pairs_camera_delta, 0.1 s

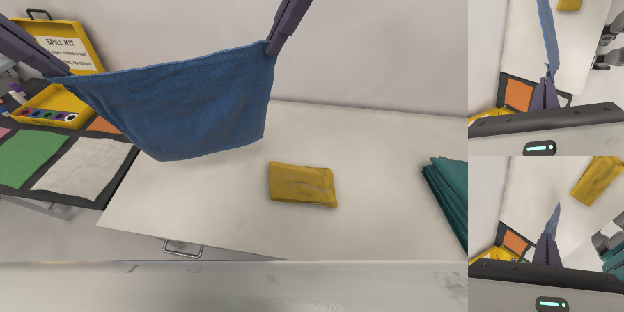R 73 -207 315, -31 39 87, 22 92 -34, 3. L -284 -138 267, 20 29 94, 23 91 -33, 3. Base. Head 0 54. Camera 1350, 0 -58 -81

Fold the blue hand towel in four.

R: position x=-20 y=-2 z=+1 rotation rx=+0.5 ry=-1.5 rz=-2.0 grip=-3 | L: position x=-17 y=+10 z=-7 rotation rx=-0.5 ry=-1.6 rz=-1.3 grip=-3 | base forward=+0 left=+0 turn_left=-1.9 | head pan=+0.2 tilt=+0.0
